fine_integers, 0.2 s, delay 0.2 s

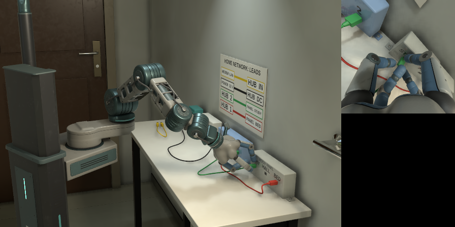R 330 -608 48, 64 -38 -67, -52 -85 -2, 24, tips 0 -20 153, 34 0 157, 0 23 156, 12 0 137. Base. Camera -940 -1350 666, 72 63 -28, 66 -75 0
32989,-60811,4800,25884,-7436,11631,2361,0,-2004,15296,3436,0,15732,0,2257,15565,1169,0,13723,0,0,0

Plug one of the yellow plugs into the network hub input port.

32951,-60868,4781,25883,-7438,11633,1925,0,-1849,15688,3486,0,15733,0,2075,15675,1130,0,13691,16,0,0
